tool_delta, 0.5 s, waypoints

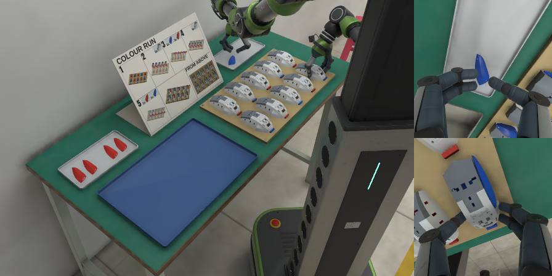R 456 1022 1422, 1 100 3, 87 -2 49, 53, tips 0 -36 145, 12 35 146, -12 34 146. L 118 1010 1546, -3 100 2, 92 4 -38, 16, tips 0 17 129, 12 -16 130, -12 -16 130. Base. Camera 1050, 0 70 71, 100 0 0

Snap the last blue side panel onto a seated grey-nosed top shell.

R500500502500500500485t500515498i500485497m500488498 L485498497491499464500t500500500i500500500m500500500 B500500500
